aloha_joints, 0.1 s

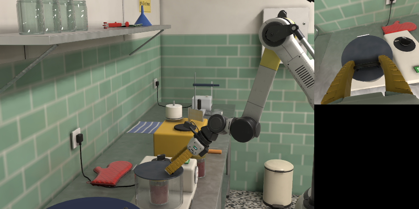R joints -25 38 163 20 47 151, 555 314 197, 51 52 -69, 71 -71 0, 75. Torso joints 295. Camera -645 1104 760, 83 -51 -21, -53 -85 -2
[-0.430, 0.666, 2.850, 0.356, 0.824, 2.644, 0.67, 0.295]

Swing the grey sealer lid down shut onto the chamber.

[-0.429, 0.671, 2.859, 0.352, 0.834, 2.647, 0.96, 0.295]
